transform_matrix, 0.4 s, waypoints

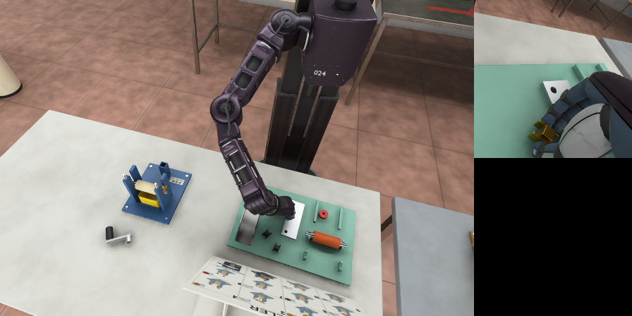R 469 -116 28, -6 -2 -100, -40 91 1, 17, tips 13 24 104, 17 53 105, 3 54 105, -11 55 102, -23 55 92. Base. Camera 891 -238 860, -60 -4 -80, -9 100 3
matrix: -0.912 -0.405 -0.061 0.469 -0.404 0.914 -0.020 -0.116 0.064 0.007 -0.998 0.028; gripper: 0.017; thumb: 0.013 0.024 0.104; index: 0.017 0.053 0.105; middle: 0.003 0.054 0.105; ring: -0.011 0.055 0.102; little: -0.023 0.055 0.092
base: 0.000 0.000 0.000

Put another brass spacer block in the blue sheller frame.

matrix: -0.913 -0.402 -0.066 0.469 -0.401 0.915 -0.028 -0.117 0.072 0.001 -0.997 0.025; gripper: 0.000; thumb: 0.014 0.036 0.101; index: 0.017 0.046 0.103; middle: 0.003 0.051 0.104; ring: -0.010 0.048 0.102; little: -0.023 0.050 0.092
base: 0.000 0.000 -0.001
